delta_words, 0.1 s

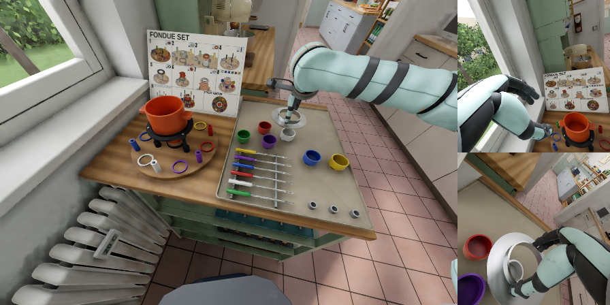R 212 297 425, 0 100 0, 49 0 87, 67, tips 13 1 105, 18 80 105, 4 80 105. L -254 -62 171, 38 84 40, 42 23 -88, 45, tips 12 -10 104, 20 -67 105, 6 -68 105. Base. Head -6 36. Camera 424, 2 76 65, 100 -3 0

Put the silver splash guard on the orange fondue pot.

R left 50 up 18 near 4 ccw 6 close 15t500520500i500487501m500492500 L right 0 open 1t500500500i500500500 B500500500
